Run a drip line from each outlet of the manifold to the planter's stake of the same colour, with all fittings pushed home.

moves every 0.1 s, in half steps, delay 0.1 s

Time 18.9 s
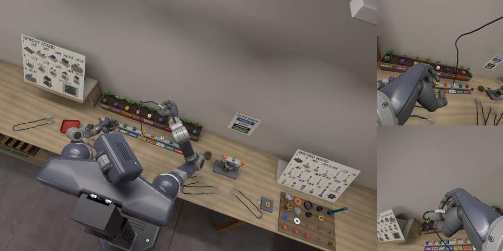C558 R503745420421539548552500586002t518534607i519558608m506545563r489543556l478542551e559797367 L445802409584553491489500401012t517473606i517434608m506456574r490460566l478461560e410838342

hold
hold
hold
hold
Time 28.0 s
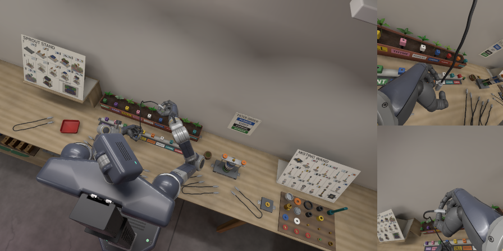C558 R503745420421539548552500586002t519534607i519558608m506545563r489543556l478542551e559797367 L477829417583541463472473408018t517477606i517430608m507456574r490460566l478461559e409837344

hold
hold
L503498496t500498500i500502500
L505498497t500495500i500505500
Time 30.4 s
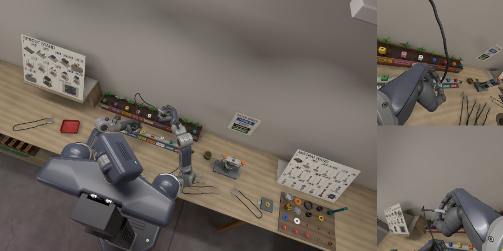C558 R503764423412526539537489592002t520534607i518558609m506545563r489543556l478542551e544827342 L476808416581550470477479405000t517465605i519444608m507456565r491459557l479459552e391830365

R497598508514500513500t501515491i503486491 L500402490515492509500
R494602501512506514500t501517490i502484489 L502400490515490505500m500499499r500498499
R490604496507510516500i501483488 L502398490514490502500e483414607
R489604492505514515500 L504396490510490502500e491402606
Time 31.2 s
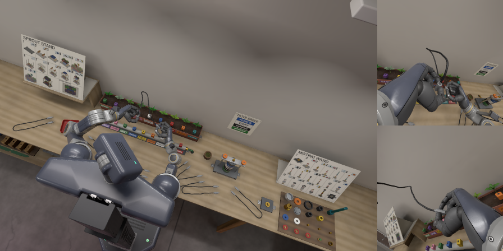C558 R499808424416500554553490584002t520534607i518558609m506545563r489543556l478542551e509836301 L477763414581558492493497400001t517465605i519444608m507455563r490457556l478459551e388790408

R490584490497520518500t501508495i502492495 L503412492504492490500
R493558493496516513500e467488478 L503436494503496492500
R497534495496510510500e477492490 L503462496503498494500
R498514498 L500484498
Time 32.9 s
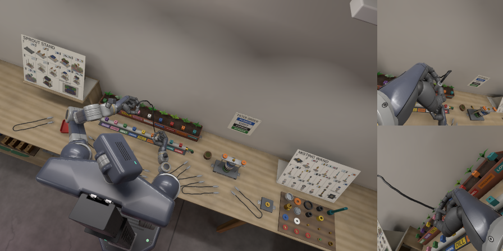C558 R498825423425492565566501575002t519534606i519557608m506545563r489543555l477542551e501833294 L478744413585553498498500400001t517465605i519444608m507455563r490457556l478459551e391777413

Rt500496501i500504500
Rt499494501i499508500m500499502r500499502l500500501
Rt499496500m500499506r500499504l501498503
Rt499498499r500498507l501498506
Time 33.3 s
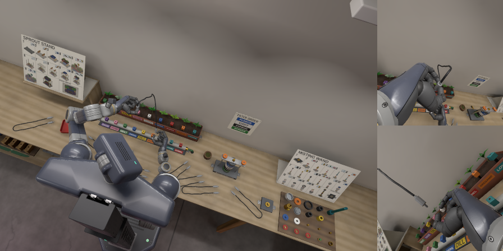C558 R498825423425492565566501575011t519529607i518564608m506544564r490542557l477542551e501833294 L478744413585553498498500400001t517465605i519444608m507455563r490457556l478459551e391777413

Rt499500499m500500506l501499503
Rt499500500m500500506r500500502l501498503
Ri499500499r500500502l501499503
R502500498
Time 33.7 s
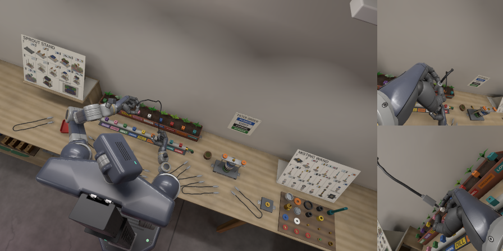C558 R498825423425492565566501575012t518528606i518566608m506544573r490541562l478539557e501833294 L478744413585553498498500400001t517465605i519444608m507455563r490457556l478459551e391777413

R503500496r500500502
R505504495r500500502l500500501
R510508490
R517516483
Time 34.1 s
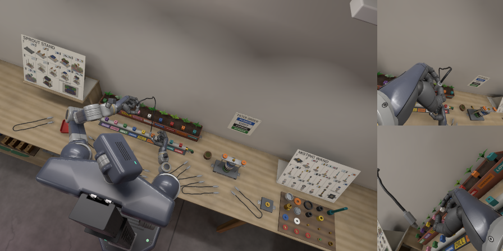C558 R498825422425491565566501576012t517528607i517566607m506544574r490541565l478539559e500833294 L478744413585553498498500400001t517465605i519444608m507455563r490457556l478459551e391777413

R525524476
R527526474
R522522478
R512512488
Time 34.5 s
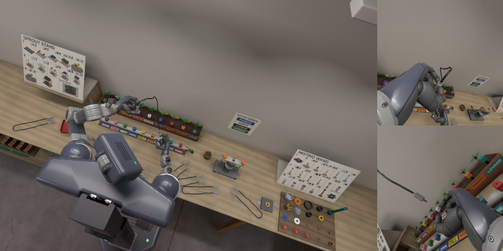C558 R503830418425492565566501575012t517528607i517566607m506544574r490541566l478539559e497831292 L478744413585553498498500400001t517465605i519444608m507455563r490457556l478459551e391777413

hold
R500498498
hold
hold
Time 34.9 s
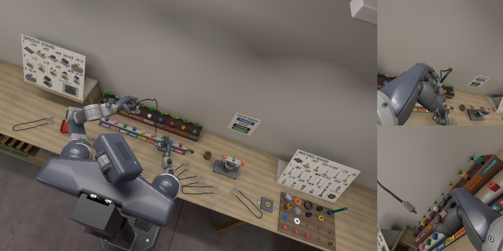C558 R504831417425492565566501575012t517528607i517566607m506544574r490541566l478539559e497831292 L478744413585553498498500400001t517465605i519444608m507455563r490457556l478459551e391777413

hold
hold
hold
hold
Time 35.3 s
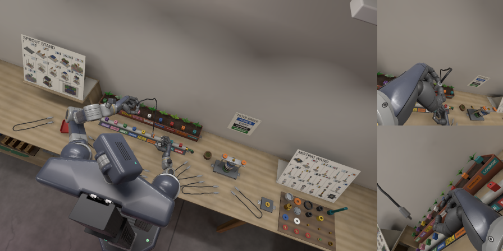C558 R504831417425492565566501575012t517528607i517566607m506544574r490541566l478539559e497831292 L478744413585553498498500400001t517465605i519444608m507455563r490457556l478459551e391777413

hold
hold
hold
hold
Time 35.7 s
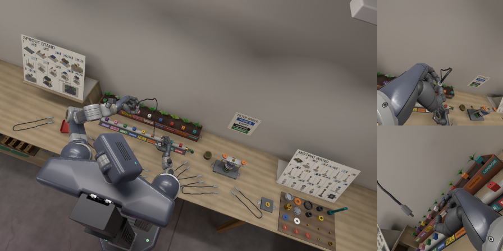C558 R504831417425492565566501575012t517528607i517566607m506544574r490541566l478539559e497831292 L478744413585553498498500400001t517465605i519444608m507455563r490457556l478459551e391777413

hold
hold
hold
hold
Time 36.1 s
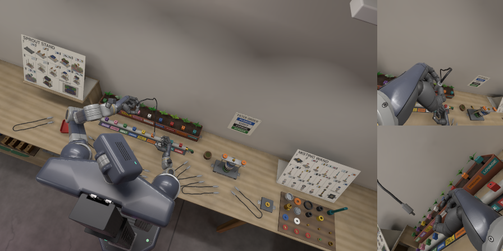C558 R504831417425492565566501575012t517528607i517566607m506544574r490541566l478539559e497831292 L478744413585553498498500400001t517465605i519444608m507455563r490457556l478459551e391777413

hold
hold
hold
hold
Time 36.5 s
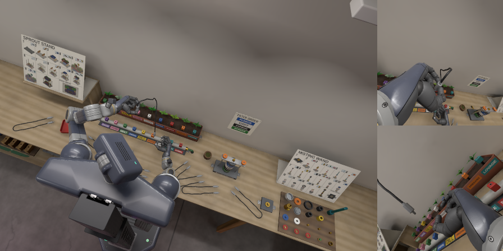C558 R504831417425492565566501575012t517528607i517566607m506544574r490541566l478539559e497831292 L478744413585553498498500400001t517465605i519444608m507455563r490457556l478459551e391777413

hold
hold
R500496498498498498500t499496500i499504500
R498492498497494495500
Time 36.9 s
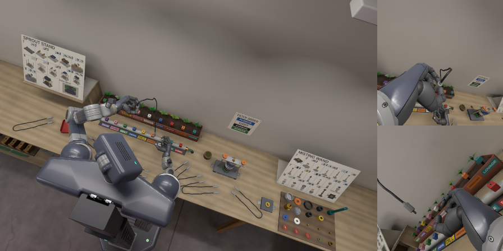C558 R504831417425492565565501576013t517528607i517567607m506544574r490541566l478539559e497831292 L478744413585553498498500400001t517465605i519444608m507455563r490457556l478459551e391777413

R496482497491488492500i500503500
R494476497486484487500t500499500
R495470495482482485500
R495468493479482482500
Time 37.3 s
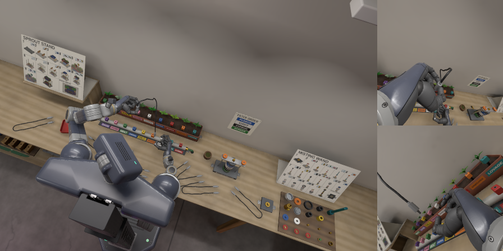C558 R503828416418503558558502582018t517524607i517570608m506544574r490541566l478539559e502833293 L478744413585553498498500400001t517465605i519444608m507455563r490457556l478459551e391777413

R495464493475484481500
R497462491471486479500
R497462491470490476500
R495462493472494477500
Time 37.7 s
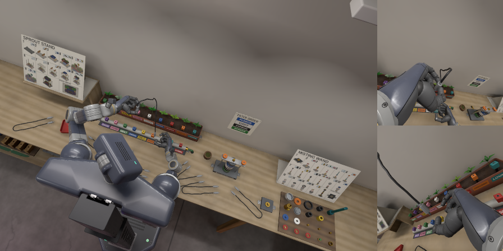C558 R502821414415526545549511587018t517524607i517570608m506544574r490541566l478539559e509836301 L478744413585553498498500400001t517465605i519444608m507455563r490457556l478459551e391777413

R489462496474498477500
R484466499479500480500
R484476501486500487500
R485486503493500495500
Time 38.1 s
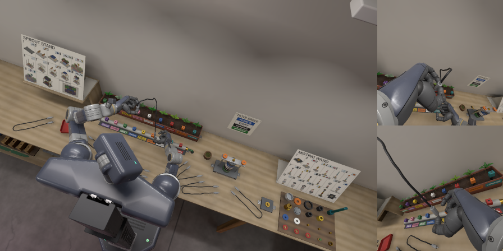C558 R500815414419545538550518585018t517524607i517570608m506544574r490541566l478539559e518838312 L478744413585553498498500400001t517465605i519444608m507455563r490457556l478459551e391777413

R492492501498500498500
hold
hold
Lt503486494i504517488
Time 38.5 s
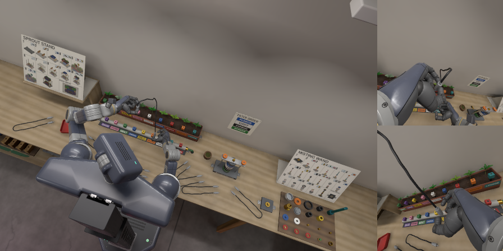C558 R498813414421549537551519584018t517524607i517570608m506544574r490541566l478539559e521838316 L478744413585553498498500400001t517465605i519444608m507455563r490457556l478459551e391777413

hold
hold
R500502498
hold
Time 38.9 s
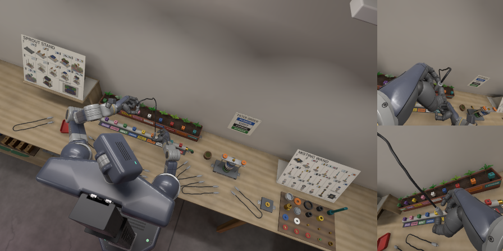C558 R498813414421548537551519584018t517524607i517570608m506544574r490541566l478539559e521838316 L478744413585553498498500400001t519466606i519445607m507455563r490457556l478459551e391777413

hold
R498500500
hold
hold
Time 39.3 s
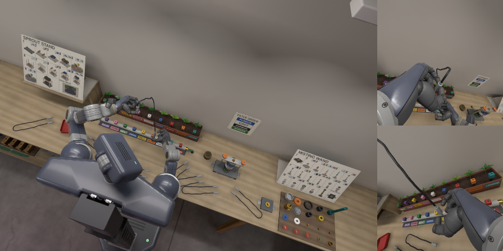C558 R498813414421548537550519584018t517524607i517570608m506544574r490541566l478539559e521838316 L478744413585553498498500400001t519466606i519445607m507455563r490457556l478459551e391777413

Lt501485492i504516489
hold
hold
hold
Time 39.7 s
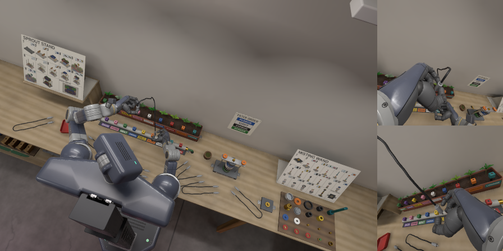C558 R498813415421548537550519584018t517524607i517570608m506544574r490541566l478539559e521838316 L478744413585553498498500400001t519466606i519445607m507455563r490457556l478459551e391777413

R500498498496500497500t500501500i500499500
R495498507484496487500t501505500i500495500
R491496517474494475500
R496496513479498480500i500495500
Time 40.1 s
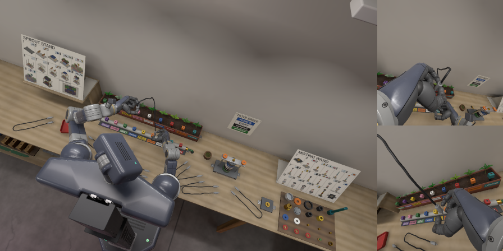C558 R497813415422554533550522584016t517526607i517569608m506544574r490541566l478539559e524837321 L478744413585553498498500400001t519466606i519445607m507455563r490457556l478459551e391777413

R499496504i501495500
Rt500501500i501495500
Rt500502500i501495500
Rt500503500i500495500
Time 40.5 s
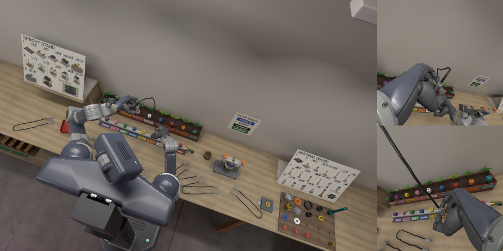C558 R497813417427563527552525582009t518529607i518562608m507544574r490541566l478539559e529835331 L478745413585553498498500400001t519466606i519445607m507455563r490457556l478459551e391777413

Rt500504500i500495500
Rt500504500i500495500
R500500498t500502498i500497498
Rt501508495i502492494m500500498r500500498l501501498
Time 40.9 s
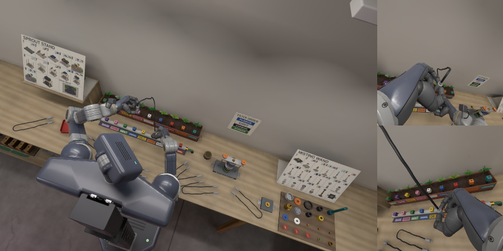C558 R497813417427563527552525582004t517532607i518558609m507544574r490541566l478539559e529835331 L478745413585553498498500400001t519466606i519445607m507455563r490457556l478459551e391777413

Rt502514491i503487490m500500497r500500497
Rt502515492i503486491m500500497l501501497
Rt501516491i503484490m500500497r500500497
Rt500511495i502487493m500500497r500500497l501500498 B496501500
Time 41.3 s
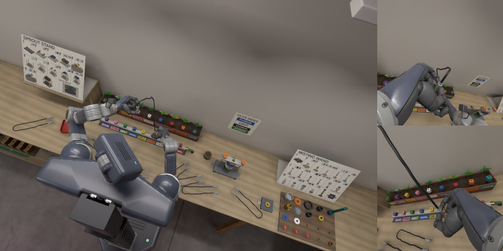C558 R497813417427563527552525582002t518534605i519557607m507544571r490541563l479540556e529835331 L478744413585553498498500400001t519466606i519445607m507455563r490457556l478459551e391777413

Rt500506498i501491496m500500497l500500498 B485505499
Ri501492496m500500497r500501497l500500498 B470511498
Rm500500497l500501498 B458515498
Rm500500497r500501497l500501498 B453517498
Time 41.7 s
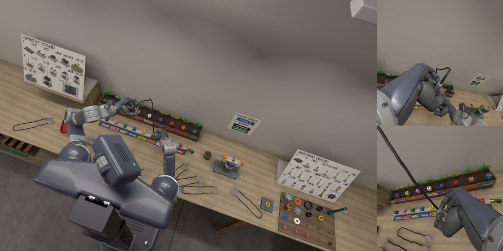C558 R494814412427563527552526582002t517534606i518557608m507544567r490541560l479540554e525835325 L476745409585553497497500400001t519466606i519445607m507455563r490457556l478459551e387777408

B454517498
Ri501491495m500501498r500501498l500501498 B461514498
Rt501507496i501490494 B474509498
Rt501508496i502490494r500501499 B490504499
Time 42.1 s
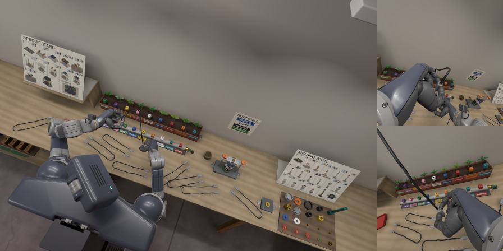C558 R479813392427563528552525582002t517534606i518557608m507545564r490542557l478541551e511835306 L460744388585552498497501400001t519466606i519445607m507455563r490457556l478459551e374777389

B500504500
B502511500
Rt501509496i502489494 Lt500484492i503515490 B501520500
B500528500
